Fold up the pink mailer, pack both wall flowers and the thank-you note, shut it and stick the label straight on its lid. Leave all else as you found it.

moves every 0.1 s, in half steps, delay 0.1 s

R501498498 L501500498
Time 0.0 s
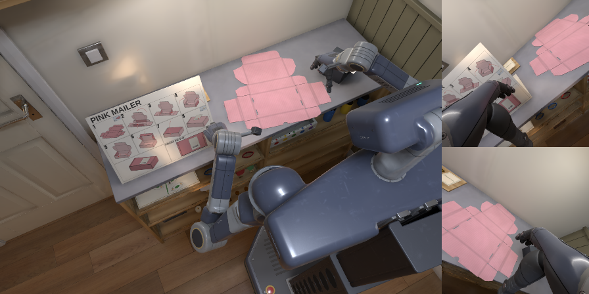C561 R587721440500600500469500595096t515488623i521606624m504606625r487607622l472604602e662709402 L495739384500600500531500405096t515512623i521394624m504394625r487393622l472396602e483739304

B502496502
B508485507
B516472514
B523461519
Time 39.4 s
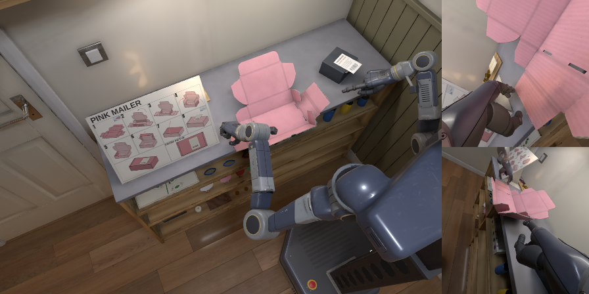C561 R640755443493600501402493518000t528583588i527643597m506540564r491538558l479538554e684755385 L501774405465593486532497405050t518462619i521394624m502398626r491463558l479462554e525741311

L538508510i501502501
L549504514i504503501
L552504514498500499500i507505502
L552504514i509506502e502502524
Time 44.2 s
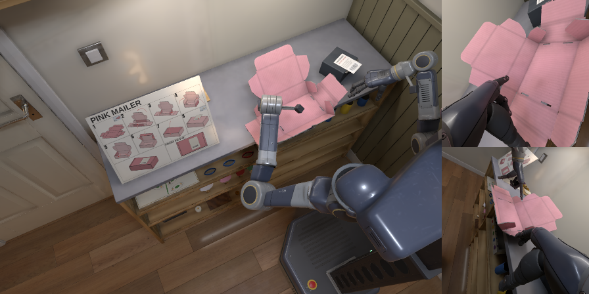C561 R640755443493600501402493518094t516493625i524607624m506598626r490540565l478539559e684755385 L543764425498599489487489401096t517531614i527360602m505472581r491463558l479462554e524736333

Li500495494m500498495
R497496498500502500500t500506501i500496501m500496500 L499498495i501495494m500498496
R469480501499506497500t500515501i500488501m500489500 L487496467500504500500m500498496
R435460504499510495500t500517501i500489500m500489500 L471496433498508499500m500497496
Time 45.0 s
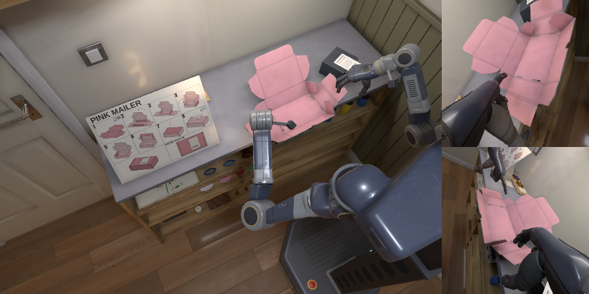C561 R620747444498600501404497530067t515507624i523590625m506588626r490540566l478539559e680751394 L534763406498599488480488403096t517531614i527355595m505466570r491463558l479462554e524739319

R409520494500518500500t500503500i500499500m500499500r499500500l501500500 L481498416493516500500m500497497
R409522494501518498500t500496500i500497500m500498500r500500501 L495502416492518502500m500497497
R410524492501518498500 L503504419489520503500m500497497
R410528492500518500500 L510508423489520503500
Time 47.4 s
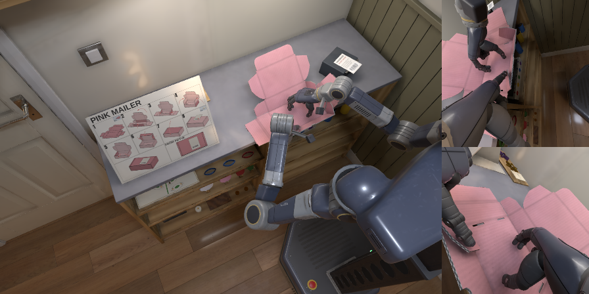C561 R577774441500600501416499554063t515508625i525587625m506585625r490540566l479539559e663752393 L555769396488597478452475416096t517531614i532351590m505460564r491463558l479462554e526742319

Rm500503501 L473488503503500499500i495498497
L440476507506500497500i490503504
Ri500499500 L421478505507500495500i491508511
Rm500504501 L412488505506502497500i498507510
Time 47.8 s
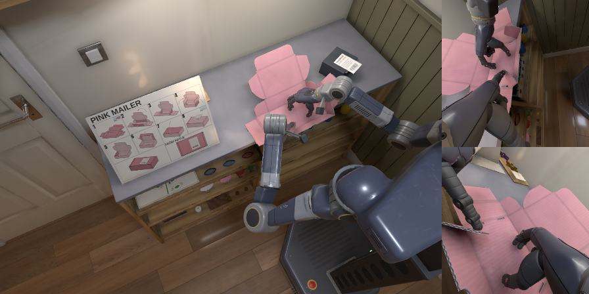C561 R577774441500600500416500554063t515508625i524586625m506585625r490540566l479539559e663752393 L547766397490598481452478415096t517531614i526351589m505460564r491463558l479462554e525741317

Ri500498500 L414492525503504499500
L421494549499504502500i503501502
L423496562496504502500e463450553
Rm500504502 L424496565497504501500i501500500
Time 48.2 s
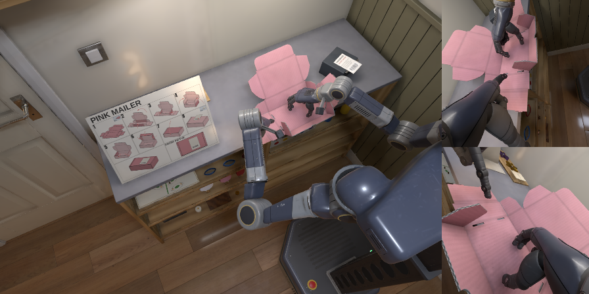C561 R577774441500600501416500554062t515508625i524585625m506585625r490540566l479539559e663752393 L531765402490598483450480416096t517531614i526356597m505460564r491463558l479462554e520736319

Rm500505502 L424500569497506501500
L429508572496510502500
R508524498498500499500t499502500i500500501 L440518572495512501500
Ri500501500 L451526569495512501500
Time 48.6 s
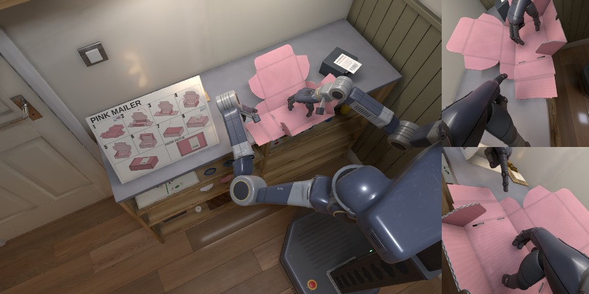C561 R577774441499600501416499554062t515508625i524585625m506585625r490540566l479539559e663752393 L512766419489597480445477420096t517531614i526356597m505460564r491463558l479462554e515725335

L478528554496510500500
Rm500506501 L520528530497506501500
L541518500
L540500474e491522463
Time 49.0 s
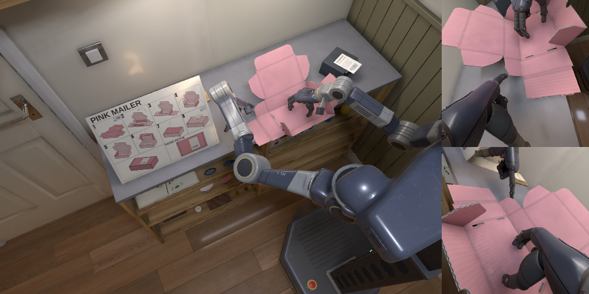C561 R577774441499600501416499554062t515508625i524585625m506585625r490540566l479539559e663752393 L511772428488597477440474425096t517531614i526356597m505460564r491463558l479462554e519718349

Rm499506501 L535484467502500501500
L537474471502502501500i504501501
L544472484i507501501
L550474497499502502500i509501500
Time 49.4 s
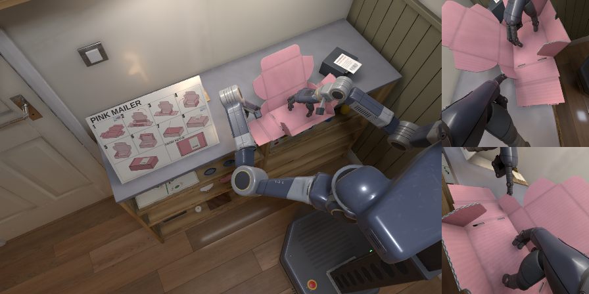C561 R577774441500600501416499554062t514508624i524585625m506585625r490540566l479539559e663752393 L518767422487597479440475424096t517531614i526357598m505460564r491463558l479462554e517722341

Rt500502499 L552480506501502503500i507500498
L550490517501502503500i504498496
L547500527i499495495
Rt500502500m500506502 L543510534i493496496
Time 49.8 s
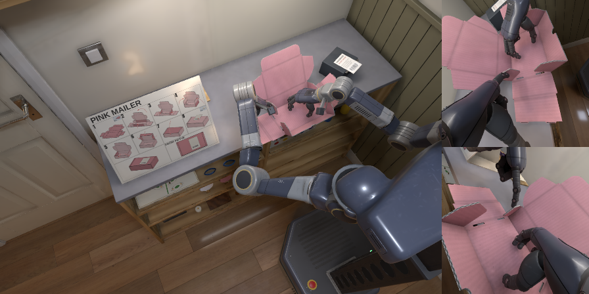C561 R577775441499600501416499554062t515508624i524586625m506585625r490540566l479539559e663752392 L527764424485597479440475424096t517531614i532359598m505460564r491463558l479462554e518724342

R505524499t500502501 L531522538502500501500i488499499
L520530541i488500500
L510526531i489502502
L504512516i497504505
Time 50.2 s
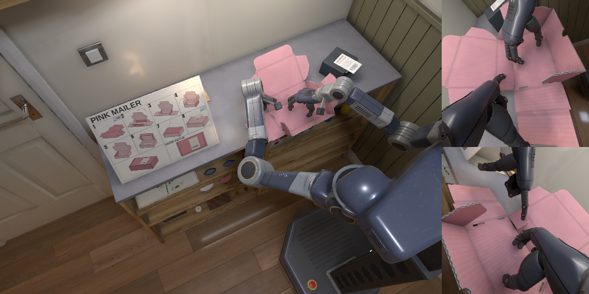C561 R577774441499600501416499554062t515508624i524586625m506586625r490540566l479539559e663752392 L535769432485597480440475424096t517531614i520355595m505460564r491463558l479462554e522724349

Rm500506502 L496494491503500499500i505505506e491498488
L484478463505500496500i512505506
L467476449506500494500i512502502
Rt500502501 L447484447506500494500i510499498
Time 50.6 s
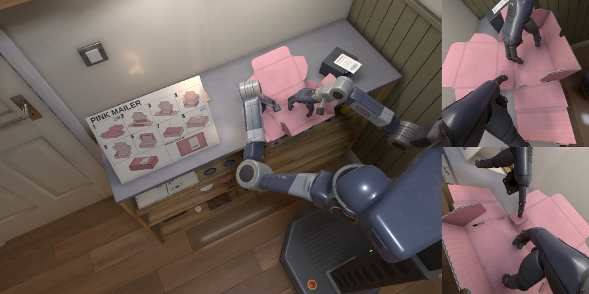C561 R577774441499600501416499554062t515508624i524586625m506585625r490540566l479539559e663752392 L533767429486598483439478424096t517531614i526360601m505460564r491463558l479462554e520724346

L452492463505500496500i501497496
L477498484i497497496
Rm501507501 L497502498i495498498
hold
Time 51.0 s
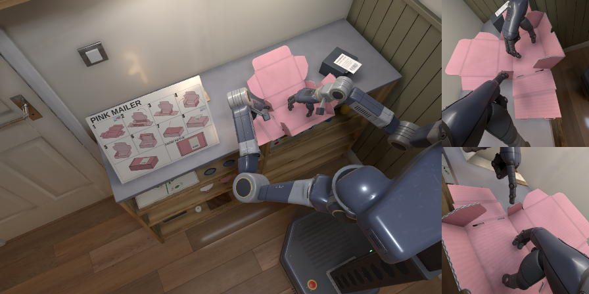C561 R577774441499600501416499555062t515508625i524586625m506585626r490540566l479539559e663752392 L525765422489598486439482423096t517531614i529358598m505460564r491463558l479462554e518726337

L502500501
Rt500501500
Rm500507501
L501500503
hold
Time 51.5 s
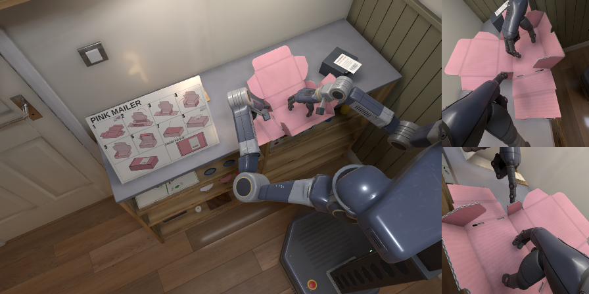C561 R577774441499600501416499555062t515508625i524586625m507585625r490540566l479539559e663752393 L525765422489598485439481423096t517531614i527357597m505460564r491463558l479462554e518726337

hold
hold
L489506507490492494500
L479512516478484485500
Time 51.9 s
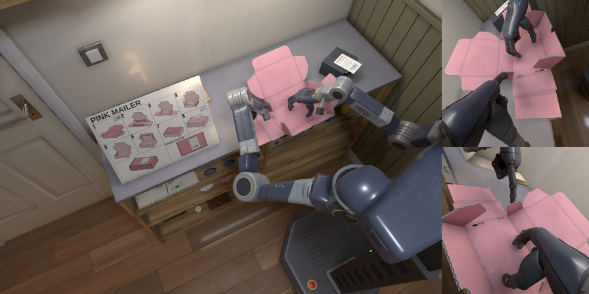C561 R577774441499600501416499555062t515508625i524586625m507585625r490540566l479539559e663752393 L525766422489598484439481423096t517531614i527357597m505460564r491463558l479462554e518726338

Rm500507501 L477514519473482482500
L478514518475480483500
L481512517478480483500
Rt500501500 L487512515479478481500
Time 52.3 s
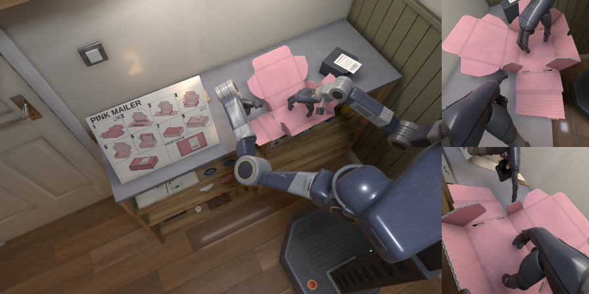C561 R577774441500600501416499555062t515508625i524586625m506585625r490540566l479539559e663752393 L520768425506594465448473419096t517531614i527357597m505460564r491463558l479462554e519720348

L503514515483476481500
L522518515489474480500
L536520514493474480500
L544520516496478484500
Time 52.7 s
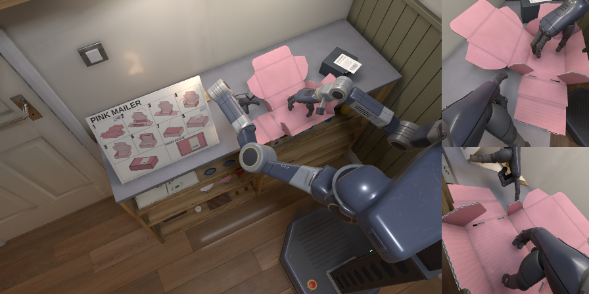C561 R577774441499600501416499554062t515508624i524586625m506585625r490540566l479539559e663752393 L522771428525587458457471415096t517531614i527357597m505460564r491463558l479462554e523716357

Rm499508501 L545512514500484488500
L544506511502486492500e499524481
L540498502507482488500
Rt500500501 L540494491510478483500i501499499
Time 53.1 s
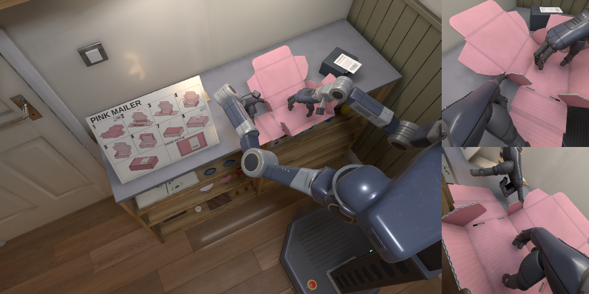C561 R577774441499600501416499554062t515508624i524586625m506586625r490540566l479539559e663752392 L533774431540584463468474409096t517531614i525358598m505460564r491463558l479462554e525721355

Rt500500501 L538494485514476480500i505498497
Rm501507502 L534498485516476479500i509497496
Rt501501500 L534502485516476479500i512497496
Rt501503500i500498501m501500501r500500499 L533502487517476482500i513499498
